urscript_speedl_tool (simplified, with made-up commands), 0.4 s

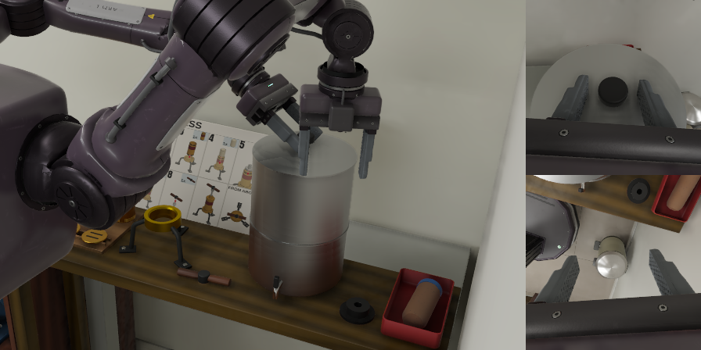R 121 444 891, 0 100 0, 100 0 -3, 77. L 92 474 1061, 71 56 -42, -51 0 -86, 54. Base. Camera 751, 2 46 89, 100 -4 0

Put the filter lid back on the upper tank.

right: speedl(in_tool([0.000, 0.000, 0.000, 0.00, 0.00, 0.00]), a=5)
right: rq_move(76)
left: speedl(in_tool([0.010, 0.000, -0.107, 0.00, -0.01, 0.00]), a=5)
left: rq_move(92)
set_base([0.000, 0.000, 0.000])
